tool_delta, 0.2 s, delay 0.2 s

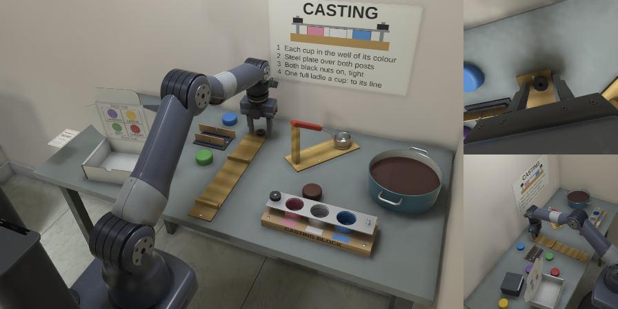R 15 800 1111, 0 100 1, 92 0 -38, 52. Base. Camera 824, -6 62 78, 99 10 0

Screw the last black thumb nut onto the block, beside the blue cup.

R500500502 B500500500
